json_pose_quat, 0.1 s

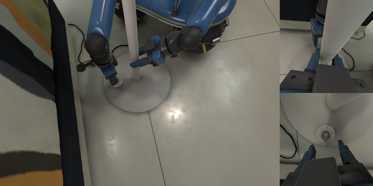R 523 -16 102, 0 0 -100, 43 90 0, 66. L 445 64 200, 49 -69 -54, -81 -58 1, 37. Camera 728 301 806, -28 -22 -94, -55 83 -3
{"right": {"position": [0.523, -0.016, 0.102], "rotation": [0.001, -0.223, -0.975, -0.002], "gripper": 0.066}, "left": {"position": [0.445, 0.064, 0.200], "rotation": [0.222, 0.781, -0.400, 0.425], "gripper": 0.037}}

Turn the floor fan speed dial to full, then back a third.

{"right": {"position": [0.517, -0.012, 0.086], "rotation": [0.002, -0.223, -0.975, 0.003]}, "left": {"position": [0.445, 0.065, 0.200], "rotation": [0.220, 0.780, -0.403, 0.425], "gripper": 0.027}}
